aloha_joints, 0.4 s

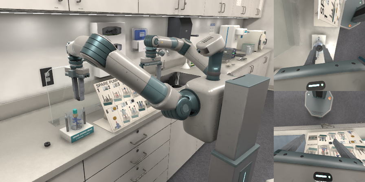R joints 116 6 -79 101 -62 98 -81, 435 79 235, 0 0 -100, 0 100 0, 128. L joints -14 131 11 95 129 -81 125, 509 520 217, -1 1 -100, -92 -39 0, 27. Torso joints 635. Base. Camera -479 891 615, 75 -57 -34, -61 -79 0
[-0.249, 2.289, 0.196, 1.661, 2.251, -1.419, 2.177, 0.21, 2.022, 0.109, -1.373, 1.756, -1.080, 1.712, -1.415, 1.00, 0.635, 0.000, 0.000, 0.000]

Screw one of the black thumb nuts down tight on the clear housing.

[-0.296, 2.310, 0.163, 1.742, 2.251, -1.286, 2.404, 0.14, 2.022, 0.109, -1.373, 1.756, -1.080, 1.711, -1.414, 1.00, 0.635, 0.000, 0.000, 0.000]
